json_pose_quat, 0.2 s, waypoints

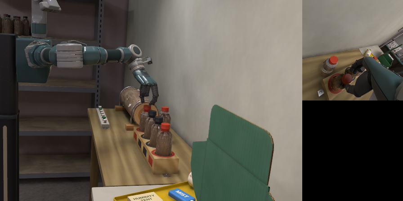R 544 -384 194, 0 0 -100, 56 -83 0, 39, tips 15 19 124, 24 72 125, 6 73 125, -10 42 57, -22 41 52. Base. Camera 201 -1799 489, 24 95 -20, 97 -23 7
{"arm": {"position": [0.544, -0.384, 0.194], "rotation": [0.002, 0.957, 0.291, -0.002], "gripper": 0.039, "thumb": [0.015, 0.019, 0.124], "index": [0.024, 0.072, 0.125], "middle": [0.006, 0.073, 0.125], "ring": [-0.010, 0.042, 0.057], "little": [-0.022, 0.041, 0.052]}, "base": [0.000, 0.000, 0.000]}

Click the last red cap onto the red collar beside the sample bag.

{"arm": {"position": [0.543, -0.383, 0.194], "index": [0.024, 0.073, 0.125], "ring": [-0.010, 0.041, 0.062], "little": [-0.021, 0.039, 0.057]}}
